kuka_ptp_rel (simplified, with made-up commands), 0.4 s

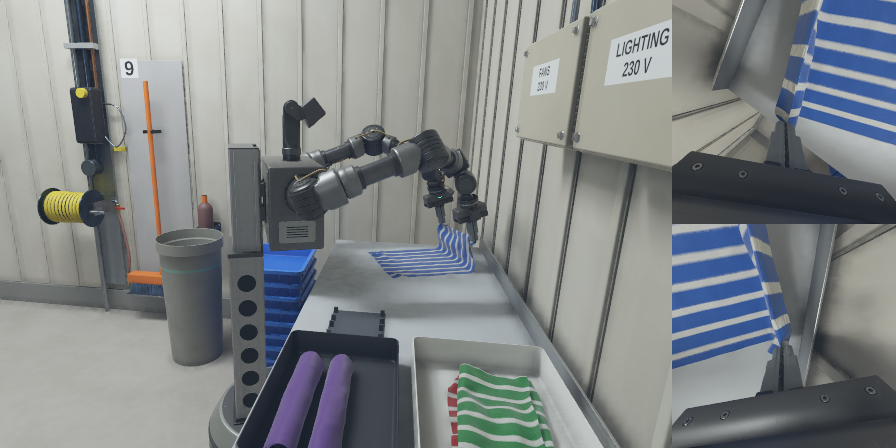R joints 115 8 -125 70 -60 20 65, 686 -143 131, 26 1 -97, 97 0 26, 3. L joints 114 3 -126 67 -60 22 66, 687 114 130, 25 0 -97, -97 0 -25, 2. Torso joints 625. Base. Camera -124 -1482 558, 21 94 -25, 98 -22 1

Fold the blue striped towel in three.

R: PTP_REL {A1 -0.41, A2 1.84, A3 1.51, A4 5.49, A5 -0.81, A6 -1.99, A7 2.68}
R: GRIP(5.1)
L: PTP_REL {A1 -0.46, A2 2.09, A3 1.87, A4 5.78, A5 -0.58, A6 -2.34, A7 2.84}
L: GRIP(0.0)
